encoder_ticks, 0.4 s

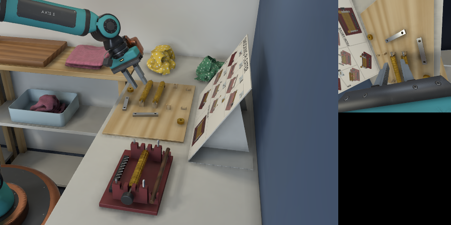R joints -47 -9 118 -25 48 -40, 502 375 103, 50 8 -86, -85 -15 -51, 31. Camera 984 -684 688, -28 81 -52, 94 34 2
1509,1944,3394,1765,2598,1596,31

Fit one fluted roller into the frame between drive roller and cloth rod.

1416,1992,3378,1709,2601,1723,31
